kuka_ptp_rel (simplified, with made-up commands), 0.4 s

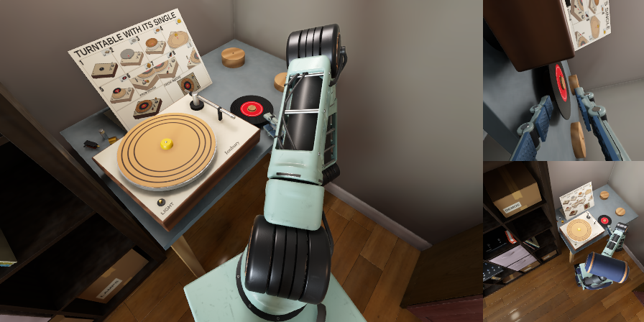R joints 40 64 -21 124 -51 -102 -83, 470 -292 851, 99 2 -12, 12 0 99, 40. Torso joints 314. Base. Head -29 53. Camera -16 99 1442, 52 -29 -80, -49 -87 0

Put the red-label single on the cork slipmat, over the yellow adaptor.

PTP_REL {A1 -0.16, A2 0.18, A3 0.41, A4 -0.28, A5 0.69, A6 0.18, A7 -0.11}
